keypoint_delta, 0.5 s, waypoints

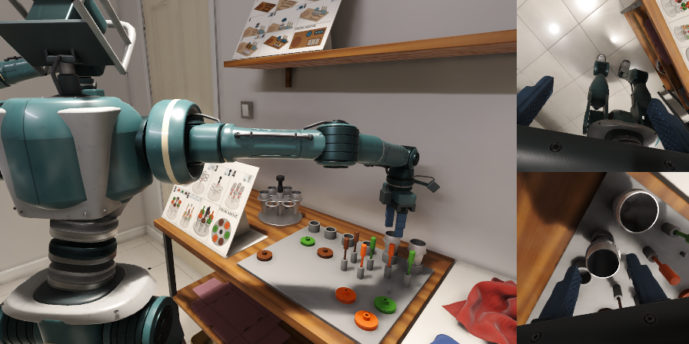R 386 391 759, 0 100 -1, -2 -1 -100, 54. L -528 122 908, 0 100 0, 100 0 -8, 110. Base. Camera 511, 0 28 96, 100 1 0

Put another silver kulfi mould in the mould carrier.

R500522499501501500500501500 L500501500500500500500499500 B500500500
